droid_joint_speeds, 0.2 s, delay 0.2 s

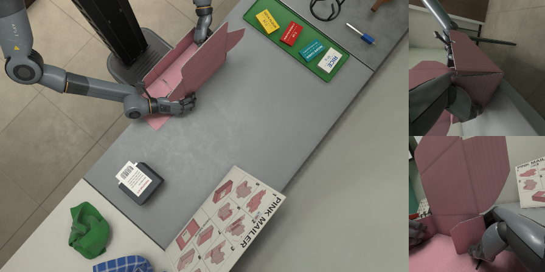R joints 15 45 -59 80 18 24 76, 525 -106 29, 8 84 -54, 94 12 32, 28, tips 16 24 124, 25 68 125, 6 68 125, -14 57 118. L joints 5 49 -55 111 3 -24 -27, 477 105 30, 70 9 -71, -6 100 7, 4, tips 14 -35 123, 24 -55 123, 6 -57 123, -13 -57 121. Torso joints 805. Base. Camera 767 -300 1011, -8 11 -99, 77 64 1

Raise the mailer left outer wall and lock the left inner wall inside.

[0.00, 0.00, 0.00, 0.00, 0.00, 0.00, 0.00, 0.73, 0.000, 0.000, 0.000, 0.000, 0.000, 0.000, 0.000, 0.000, 0.000, 0.000, 0.000, 0.000, 0.00, -0.02, 0.00, -0.01, -0.02, -0.01, 0.00, 0.93, -0.005, 0.006, 0.000, 0.000, -0.010, 0.000, 0.000, -0.010, 0.000, 0.000, -0.010, 0.000, 0.000, 0.000, 0.000, 0.00]
